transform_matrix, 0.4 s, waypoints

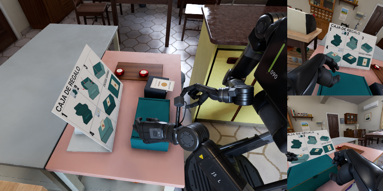R 340 -93 123, 75 16 -64, 45 -83 32, 26, tips 15 26 124, 24 67 125, 6 68 125, -10 40 66, -21 39 59. L 519 14 143, 16 -77 -61, -98 -20 0, 14, tips 15 -32 125, 24 -61 125, 6 -61 126, -10 -40 66, -21 -39 60. Base. Camera 523 415 687, -1 -70 -71, -100 3 -2
right matrix: 0.477 0.451 0.754 0.340 0.528 -0.833 0.165 -0.093 0.702 0.319 -0.636 0.123; gripper: 0.026; thumb: 0.015 0.026 0.124; index: 0.024 0.067 0.125; middle: 0.006 0.068 0.125; ring: -0.010 0.040 0.066; little: -0.021 0.039 0.059
left matrix: 0.119 -0.981 0.157 0.519 -0.602 -0.196 -0.774 0.014 0.790 -0.002 -0.613 0.143; gripper: 0.014; thumb: 0.015 -0.032 0.125; index: 0.024 -0.061 0.125; middle: 0.006 -0.061 0.126; ring: -0.010 -0.040 0.066; little: -0.021 -0.039 0.060
base: 0.000 0.000 0.000

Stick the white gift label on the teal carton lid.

right matrix: 0.429 0.494 0.756 0.335 0.728 -0.684 0.034 -0.138 0.534 0.536 -0.653 0.113; gripper: 0.030; thumb: 0.015 0.024 0.124; index: 0.024 0.069 0.125; middle: 0.006 0.069 0.125; ring: -0.010 0.041 0.066
left matrix: 0.119 -0.980 0.157 0.519 -0.602 -0.197 -0.774 0.013 0.790 -0.002 -0.614 0.142; middle: 0.007 -0.062 0.125
